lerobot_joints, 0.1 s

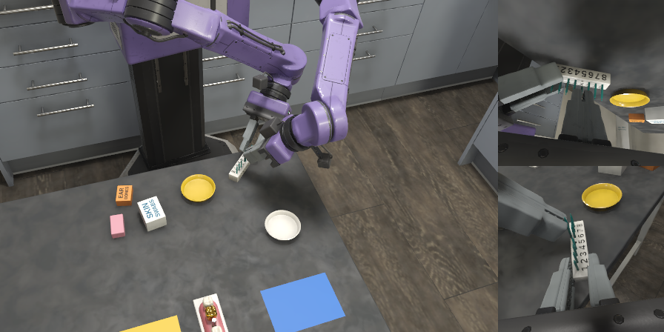R joints 116 -17 56 87 47 123 103, 473 4 842, 49 -65 -58, -79 -61 1, 21. L joints 108 5 52 55 133 104 36, 518 -17 879, -51 -40 -77, 61 -79 0, 2. Torso joints 625. Camera 1118 -359 1643, -57 32 -76, 44 90 5
{"right_j1.pos": 115.8, "right_j2.pos": -16.7, "right_j3.pos": 56.3, "right_j4.pos": 87.0, "right_j5.pos": 46.9, "right_j6.pos": 123.0, "right_j7.pos": 103.2, "right_grip.pos": 23, "left_j1.pos": 108.4, "left_j2.pos": 5.0, "left_j3.pos": 52.1, "left_j4.pos": 54.9, "left_j5.pos": 133.1, "left_j6.pos": 104.3, "left_j7.pos": 36.1, "left_grip.pos": 2, "t1.pos": 625.2}

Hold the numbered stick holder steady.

{"right_j1.pos": 115.8, "right_j2.pos": -16.8, "right_j3.pos": 56.3, "right_j4.pos": 87.0, "right_j5.pos": 46.9, "right_j6.pos": 123.1, "right_j7.pos": 103.1, "right_grip.pos": 18, "left_j1.pos": 108.3, "left_j2.pos": 5.1, "left_j3.pos": 52.1, "left_j4.pos": 55.2, "left_j5.pos": 133.2, "left_j6.pos": 103.8, "left_j7.pos": 36.4, "left_grip.pos": 4, "t1.pos": 625.2}
